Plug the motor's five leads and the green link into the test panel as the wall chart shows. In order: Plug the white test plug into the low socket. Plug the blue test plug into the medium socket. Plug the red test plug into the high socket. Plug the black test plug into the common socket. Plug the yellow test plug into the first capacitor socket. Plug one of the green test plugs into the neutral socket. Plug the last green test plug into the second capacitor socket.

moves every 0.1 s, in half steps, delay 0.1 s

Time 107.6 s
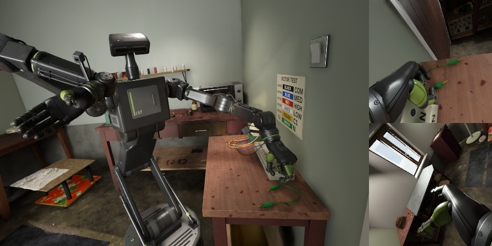C516 R422512346525513404406527479096t515488623i521606624m504606625r487607622l472604602e369470390 L572605391488599496464499593011t517471606i517434608m506457574r490460566l478461559e547549488

hold
L499498502
L499500502
L497506501501500496500
L494514498503498492500
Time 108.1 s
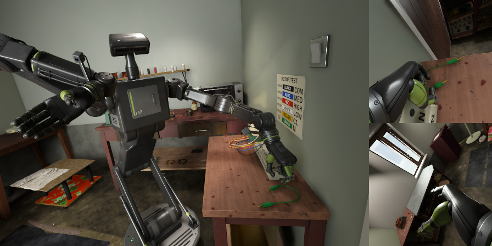C516 R422512346525513404406527479096t515488623i521606624m504606625r487607622l472604602e369470390 L572606392488599496463499593011t517471606i517434608m506457574r490460566l478461559e547549488

L491524499505496489500
L493532500504494486500
L494530501503494488500
L496524499504496491500
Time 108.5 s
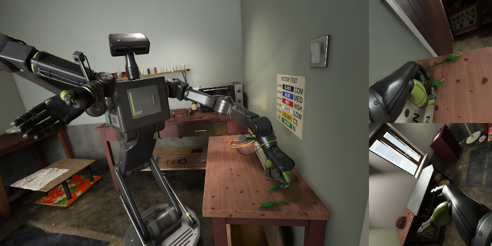C516 R422512346525513404406527479096t515488623i521606624m504606625r487607622l472604602e369470390 L571611391496600499461500592011t517471606i517434608m506457574r490460566l478461559e546551487

L499516502
L501510503
hold
hold
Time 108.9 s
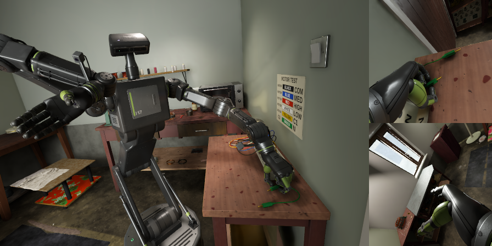C516 R422512346525513404406527479096t515488623i521606624m504606625r487607622l472604602e369470390 L571615391500600500459500591011t517471606i517435608m506457574r490460566l478461559e545553486

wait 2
L499500502498500499500t500495500i500505500
hold
Li501505500
L501500503i500505500
